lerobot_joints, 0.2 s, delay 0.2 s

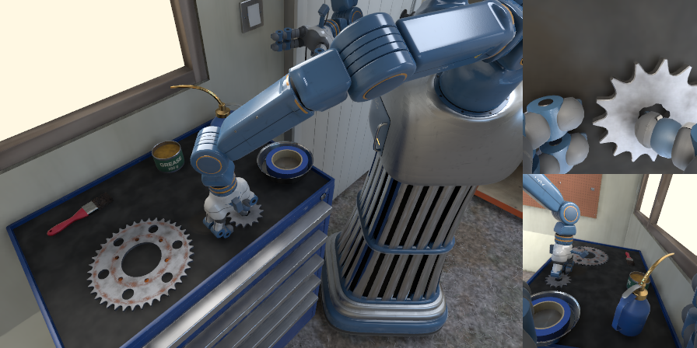R joints 4 45 -13 145 -57 -85 65, 413 -51 247, 69 72 -7, 72 -68 12, 115, tips 0 -72 116, 15 70 117, -15 70 117. L joints 28 71 16 58 140 -56 -134, 568 324 14, -7 -7 -100, -72 -69 10, 33, tips 0 29 108, 16 -27 109, -15 -27 109. Torso joints 403. Camera 453 798 618, 7 -72 -70, -100 -4 -5
{"right_j1.pos": 4.3, "right_j2.pos": 45.2, "right_j3.pos": -12.6, "right_j4.pos": 145.3, "right_j5.pos": -56.8, "right_j6.pos": -84.5, "right_j7.pos": 65.2, "right_grip.pos": 100, "right_thumb_x.pos": 0.0, "right_thumb_y.pos": -71.6, "right_thumb_z.pos": 115.8, "right_index_x.pos": 15.3, "right_index_y.pos": 70.4, "right_index_z.pos": 117.4, "right_middle_x.pos": -15.3, "right_middle_y.pos": 70.4, "right_middle_z.pos": 117.4, "left_j1.pos": 27.7, "left_j2.pos": 70.8, "left_j3.pos": 16.2, "left_j4.pos": 58.3, "left_j5.pos": 140.5, "left_j6.pos": -56.0, "left_j7.pos": -134.2, "left_grip.pos": 29, "left_thumb_x.pos": 0.0, "left_thumb_y.pos": 29.0, "left_thumb_z.pos": 107.6, "left_index_x.pos": 15.5, "left_index_y.pos": -26.8, "left_index_z.pos": 108.9, "left_middle_x.pos": -15.1, "left_middle_y.pos": -27.0, "left_middle_z.pos": 108.9, "t1.pos": 402.6}

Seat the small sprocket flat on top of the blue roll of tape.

{"right_j1.pos": 4.3, "right_j2.pos": 45.2, "right_j3.pos": -12.6, "right_j4.pos": 145.3, "right_j5.pos": -56.8, "right_j6.pos": -84.5, "right_j7.pos": 65.2, "right_grip.pos": 100, "right_thumb_x.pos": 0.0, "right_thumb_y.pos": -71.6, "right_thumb_z.pos": 115.8, "right_index_x.pos": 15.3, "right_index_y.pos": 70.4, "right_index_z.pos": 117.4, "right_middle_x.pos": -15.3, "right_middle_y.pos": 70.4, "right_middle_z.pos": 117.4, "left_j1.pos": 27.8, "left_j2.pos": 71.1, "left_j3.pos": 16.2, "left_j4.pos": 58.0, "left_j5.pos": 140.6, "left_j6.pos": -56.2, "left_j7.pos": -134.4, "left_grip.pos": 19, "left_thumb_x.pos": 0.0, "left_thumb_y.pos": 23.9, "left_thumb_z.pos": 108.1, "left_index_x.pos": 15.3, "left_index_y.pos": -20.1, "left_index_z.pos": 109.4, "left_middle_x.pos": -15.1, "left_middle_y.pos": -20.2, "left_middle_z.pos": 109.5, "t1.pos": 402.5}
